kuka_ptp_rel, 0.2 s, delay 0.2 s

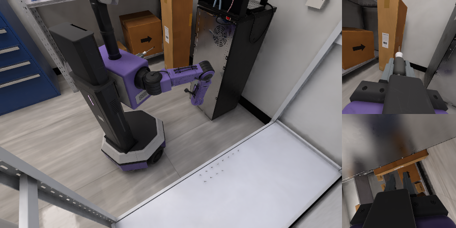R joints 95 34 13 94 -90 84 70, 568 -228 438, 83 55 -7, -16 11 -98, 23. L joints 26 83 108 132 -75 73 -82, 488 300 559, 100 0 0, 0 -100 -5, 29. Torso joints 364. Base. Camera -403 -727 1312, 51 41 -76, 60 -80 -3

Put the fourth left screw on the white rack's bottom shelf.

R: PTP_REL {A1 -2.29, A2 -4.43, A3 4.81, A4 -5.89, A5 3.44, A6 1.11, A7 0.11}
L: GRIP(19.7)
